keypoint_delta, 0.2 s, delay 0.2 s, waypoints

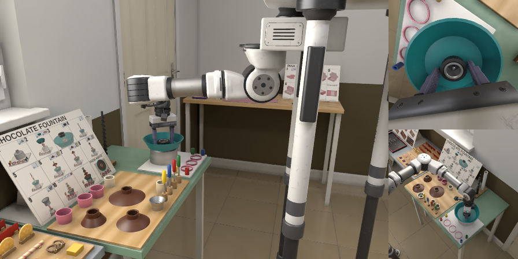R -136 462 1334, 1 100 0, -92 1 -39, 65. Base. Camera 562, 0 29 96, 100 0 0

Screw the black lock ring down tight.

R500500500474501528526500472 B500500500
